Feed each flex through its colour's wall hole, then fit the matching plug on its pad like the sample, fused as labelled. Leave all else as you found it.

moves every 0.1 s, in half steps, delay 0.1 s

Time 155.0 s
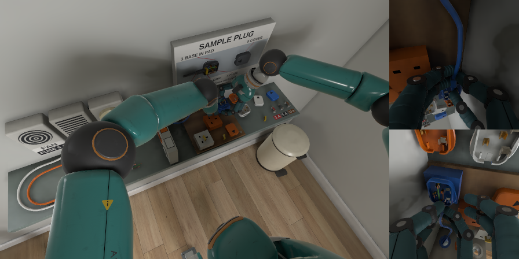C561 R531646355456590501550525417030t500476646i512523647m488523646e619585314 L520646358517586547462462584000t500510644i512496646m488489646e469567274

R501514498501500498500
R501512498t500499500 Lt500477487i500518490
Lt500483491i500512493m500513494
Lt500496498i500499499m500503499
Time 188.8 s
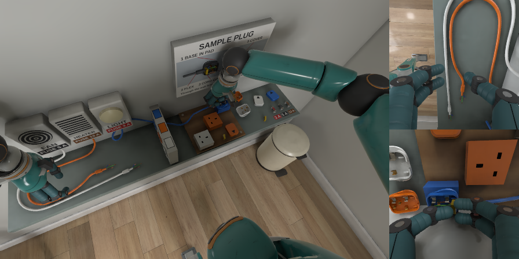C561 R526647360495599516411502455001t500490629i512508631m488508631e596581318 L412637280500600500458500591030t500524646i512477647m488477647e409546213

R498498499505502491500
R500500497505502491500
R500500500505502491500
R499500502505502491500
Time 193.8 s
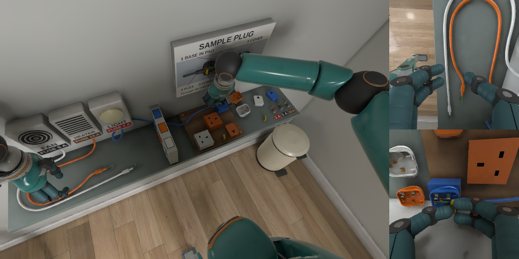C561 R526646360504597525411515457000t500489630i512507630m488507630e593579318 L412637280500600500458500591030t500524646i512477647m488477647e409546213

R500508500
hold
hold
hold
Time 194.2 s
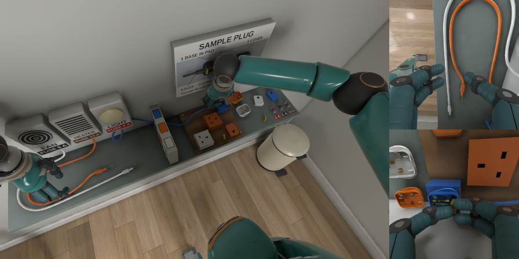C561 R526647360505597526411516457000t500489630i512507630m488507630e593580318 L412637280500600500458500591030t500524646i512477647m488477647e409546213

hold
R502502501
hold
R503502500
R501502498
R500504500t500503498i500499500
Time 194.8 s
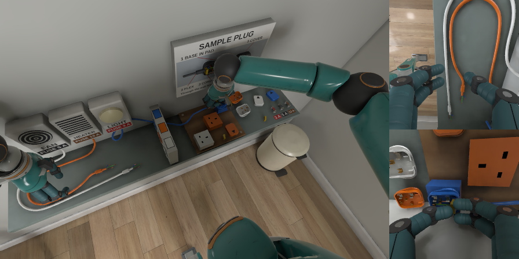C561 R526647360505597526411516457000t500489630i512507630m488507630e593580318 L412637280500600500458500591030t500524646i512477647m488477647e409546213

hold
hold
hold
Rt500501499i500499500m500499500
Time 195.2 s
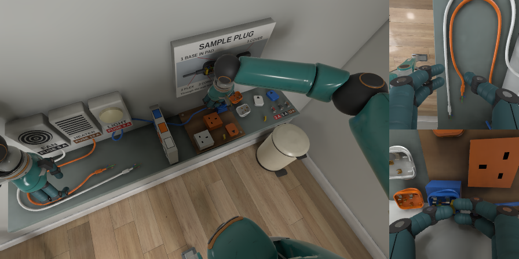C561 R526648360505597526411516457000t500490630i512507630m488507630e593581318 L412637280500600500458500591030t500524646i512477647m488477647e409546213

Rt500500501i500500499m500500499
Rt500498500i500502500m500502500
Rt500497500i500503500m500503500
Rt500494499i500507500m500507500
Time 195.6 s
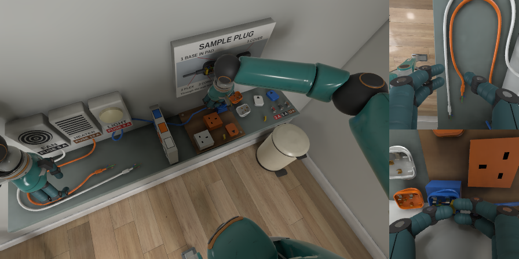C561 R526648360505597526411516457002t500489630i512508630m488508630e593580318 L412637280500600500458500591030t500524646i512477647m488477647e409546213

Rt500496499i500506500m500506500
hold
hold
hold
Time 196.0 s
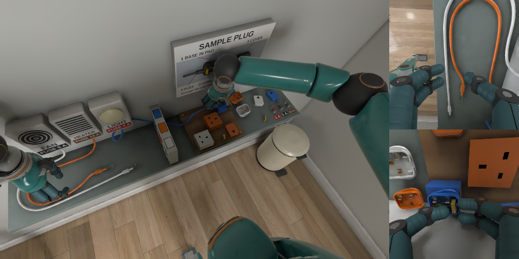C561 R526648360505597526411516457012t500484629i512513630m488513630e593580318 L412637280500600500458500591030t500524646i512477647m488477647e409546213

hold
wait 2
R500502500493500505500
R502502501489498511500
R503504502488498516500
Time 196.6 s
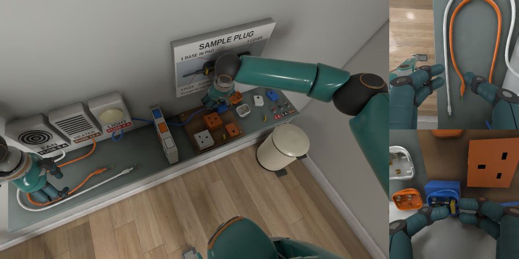C561 R526648360502597523411512457013t500484629i512514630m488514630e593581318 L412637280500600500458500591030t500524646i512477647m488477647e409546213

R502504501489498514500
R500502500493500509500
R499500502498500503500
hold
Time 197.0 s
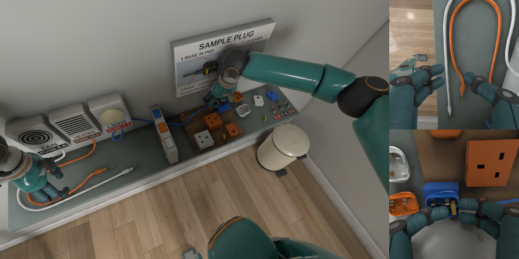C561 R526648360494598516411502455013t500484629i512514630m488514630e597582318 L412637280500600500458500591030t500524646i512477647m488477647e409546213

R500500500
Rt500505500i500496500m500496500
Rt500506500i500495500m500495500
hold
